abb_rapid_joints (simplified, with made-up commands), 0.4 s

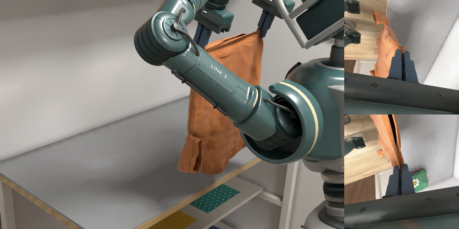R joints 138 42 -84 110 -58 105 -16, 336 -149 1258, 30 1 -95, 95 0 30, 3. L joints 139 42 -85 111 122 -105 -16, 334 150 1256, 31 0 -95, 95 0 31, 3. Torso joints 382. Base. Camera -410 1079 1545, 62 -70 -37, -74 -67 4
T_ROB_R: MoveAbsJ [138.3,41.9,-83.8,110.5,-58.3,105.4,-15.5], v10, fine, tool0;
T_ROB_R: g_MoveTo 3.0;
T_ROB_L: MoveAbsJ [139.1,42.0,-84.7,111.0,122.1,-105.1,-15.6], v10, fine, tool0;
T_ROB_L: g_MoveTo 3.2;
Set_torso [381.6];
Set_base [0.0,0.0,0.0];

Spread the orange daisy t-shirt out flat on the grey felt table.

T_ROB_R: MoveAbsJ [135.7,42.9,-84.6,113.4,-59.1,103.6,-14.6], v30, fine, tool0;
T_ROB_R: g_MoveTo 0.0;
T_ROB_L: MoveAbsJ [136.4,43.0,-85.5,113.9,121.4,-103.3,-14.6], v30, fine, tool0;
T_ROB_L: g_MoveTo 2.4;
